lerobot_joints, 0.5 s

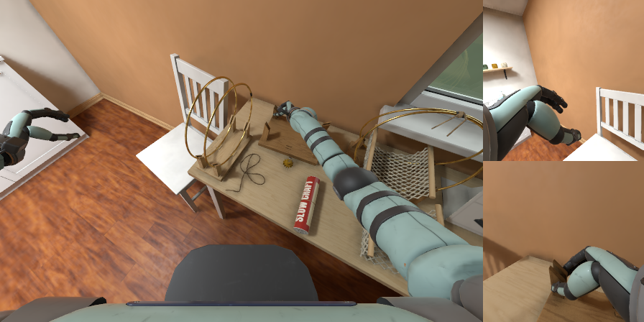R joints 54 17 -18 43 28 -27 67, 744 -160 825, 43 55 -72, 87 -47 16, 15, tips 12 25 104, 14 52 105, 4 53 105. L joints -15 57 33 129 60 -55 79, 440 442 1041, 62 -35 -70, -74 -57 -37, 44, tips 12 -11 105, 18 -68 105, 3 -67 106. Torso joints 245. Base. Head 0 50. Camera 132 2 1357, 54 0 -84, 0 -100 0
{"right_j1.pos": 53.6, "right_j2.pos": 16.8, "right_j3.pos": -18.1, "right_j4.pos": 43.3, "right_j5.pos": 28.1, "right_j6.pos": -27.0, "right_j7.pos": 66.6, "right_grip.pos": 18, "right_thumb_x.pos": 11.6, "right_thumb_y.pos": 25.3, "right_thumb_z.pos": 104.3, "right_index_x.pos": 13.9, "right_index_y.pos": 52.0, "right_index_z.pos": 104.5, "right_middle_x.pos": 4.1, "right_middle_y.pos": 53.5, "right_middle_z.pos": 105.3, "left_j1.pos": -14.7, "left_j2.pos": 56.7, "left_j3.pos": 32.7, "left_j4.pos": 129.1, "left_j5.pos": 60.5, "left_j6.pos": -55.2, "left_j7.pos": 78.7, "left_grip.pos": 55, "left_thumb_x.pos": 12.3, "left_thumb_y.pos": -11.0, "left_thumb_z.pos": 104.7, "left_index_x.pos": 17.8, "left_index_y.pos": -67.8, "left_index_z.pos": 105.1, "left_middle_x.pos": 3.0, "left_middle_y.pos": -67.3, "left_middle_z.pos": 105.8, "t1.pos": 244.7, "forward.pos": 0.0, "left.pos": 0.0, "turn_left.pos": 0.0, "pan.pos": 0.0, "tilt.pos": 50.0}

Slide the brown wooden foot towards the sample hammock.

{"right_j1.pos": 53.2, "right_j2.pos": 15.9, "right_j3.pos": -15.7, "right_j4.pos": 43.7, "right_j5.pos": 23.2, "right_j6.pos": -28.3, "right_j7.pos": 70.0, "right_grip.pos": 1, "right_thumb_x.pos": 16.6, "right_thumb_y.pos": 59.2, "right_thumb_z.pos": 87.3, "right_index_x.pos": 16.9, "right_index_y.pos": 31.5, "right_index_z.pos": 95.3, "right_middle_x.pos": 4.2, "right_middle_y.pos": 40.6, "right_middle_z.pos": 99.4, "left_j1.pos": -14.7, "left_j2.pos": 56.8, "left_j3.pos": 32.7, "left_j4.pos": 129.0, "left_j5.pos": 60.5, "left_j6.pos": -55.2, "left_j7.pos": 78.6, "left_grip.pos": 55, "left_thumb_x.pos": 12.9, "left_thumb_y.pos": -10.3, "left_thumb_z.pos": 104.5, "left_index_x.pos": 17.7, "left_index_y.pos": -68.1, "left_index_z.pos": 105.6, "left_middle_x.pos": 3.1, "left_middle_y.pos": -66.7, "left_middle_z.pos": 105.4, "t1.pos": 244.6, "forward.pos": 0.1, "left.pos": 0.1, "turn_left.pos": 0.0, "pan.pos": 0.0, "tilt.pos": 50.0}
